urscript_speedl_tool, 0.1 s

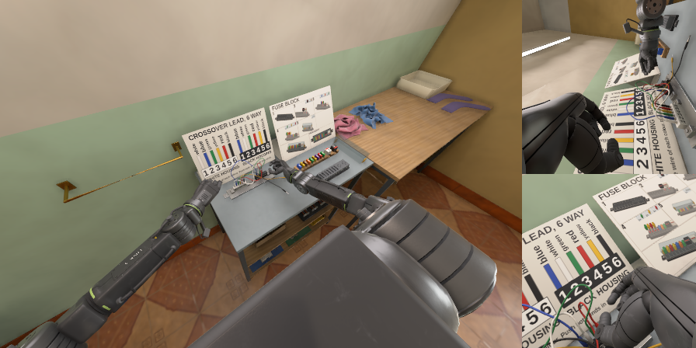R 37 614 552, -92 35 19, 20 -2 98, 5, tips 15 27 90, 15 53 92, 5 36 62, -8 34 55, -18 33 50. L -177 527 372, -17 63 76, -66 50 -56, 6, tips 15 -26 90, 15 -53 92, 5 -37 62, -8 -34 56, -18 -33 49. Base. Head -34 50. Camera 699, 0 77 64, 100 0 0

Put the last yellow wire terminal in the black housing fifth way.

speedl(in_tool([-0.007, -0.002, -0.097, 0.00, -0.96, -0.31]), a=5) # right
rq_move(238) # right
set_thumb([0.000, 0.000, 0.000]) # right
set_index([0.000, 0.000, 0.000]) # right
set_middle([0.000, 0.000, 0.000]) # right
set_ring([0.000, 0.000, 0.000]) # right
set_little([0.000, 0.000, 0.000]) # right
speedl(in_tool([0.000, 0.000, 0.000, 0.00, 0.00, 0.00]), a=5) # left
rq_move(234) # left
set_thumb([0.000, 0.000, 0.000]) # left
set_index([0.000, 0.000, 0.000]) # left
set_middle([0.000, 0.000, 0.000]) # left
set_ring([0.000, 0.000, 0.000]) # left
set_little([0.000, 0.000, 0.000]) # left
set_base([0.000, 0.000, 0.00])
set_head([0.00, 0.00])
